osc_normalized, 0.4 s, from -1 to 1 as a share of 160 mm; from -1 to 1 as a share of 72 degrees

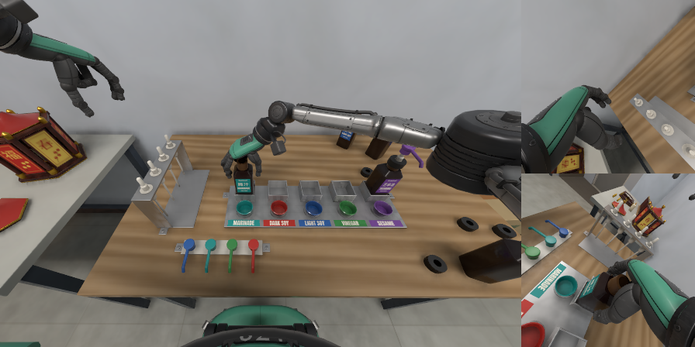R 499 53 118, 0 2 -100, -2 100 2, 73, tips 15 3 125, 24 91 126, 7 91 126, -10 40 61, -22 39 55. L 525 366 333, 0 1 -100, -98 21 0, 67, tips 15 -6 125, 24 -87 125, 6 -88 125, -10 -40 66, -21 -39 60. Base. Head 0 41. Camera 128 0 517, 68 0 -74, 0 -100 0

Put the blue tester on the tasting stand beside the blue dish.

[0.002, 0.000, 0.130, 0.000, 0.000, 0.000, -0.55, 0.000, 0.000, 0.000, 0.000, 0.000, 0.000, 0.000, 0.000, 0.000, 0.000, -0.001, 0.012, 0.000, 0.000, 0.014, 0.000, 0.000, 0.000, 0.000, 0.000, 0.000, -0.38, 0.000, 0.000, 0.000, 0.000, 0.000, 0.000, 0.000, 0.000, 0.000, 0.000, 0.000, 0.000, 0.000, 0.000, 0.000, 0.000, 0.000, 0.000, 0.000, 0.000]
